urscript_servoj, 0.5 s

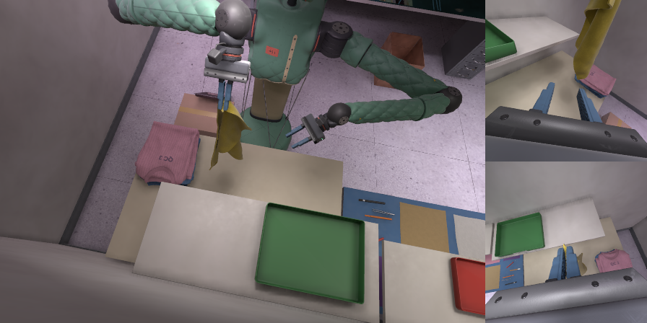R joints 129 39 -88 99 -89 92 60, 761 -139 828, 63 0 -78, 1 -100 0, 4. L joints 94 65 -85 136 74 -34 -155, 642 110 486, 49 -74 -46, -83 -55 0, 44. Torso joints 731. Camera 1160 -27 1434, -38 -4 -93, -20 98 4
servoj([2.2585, 0.6839, -1.5343, 1.7338, -1.5606, 1.6030, 1.0467]) # right
rq_move(245) # right
servoj([1.6393, 1.1429, -1.4901, 2.3654, 1.2963, -0.5998, -2.7030]) # left
rq_move(153) # left
set_torso([0.731])

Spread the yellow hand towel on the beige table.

servoj([2.2575, 0.6905, -1.5294, 1.7600, -1.5441, 1.6163, 1.0651]) # right
rq_move(255) # right
servoj([1.6311, 1.1387, -1.4900, 2.3747, 1.2714, -0.6011, -2.6807]) # left
